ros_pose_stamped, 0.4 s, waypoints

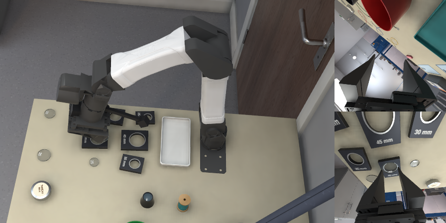R 366 -276 813, 24 2 -97, -8 100 0, 39. L 293 347 895, 76 -43 -49, 13 84 -52, 75. Camera 265 399 1951, -5 -56 -83, -100 -3 9
right_pose: {position: {x: 0.3656, y: -0.2764, z: 0.8127}, orientation: {x: -0.041, y: 0.992, z: 0.004, w: 0.121}}
right_gripper: {position: 0.0386}
left_pose: {position: {x: 0.2927, y: 0.3473, z: 0.8953}, orientation: {x: -0.057, y: 0.861, z: -0.275, w: 0.424}}
left_gripper: {position: 0.0750}

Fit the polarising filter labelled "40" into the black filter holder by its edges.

right_pose: {position: {x: 0.3689, y: -0.2754, z: 0.8058}, orientation: {x: -0.041, y: 0.992, z: 0.006, w: 0.119}}
right_gripper: {position: 0.0352}
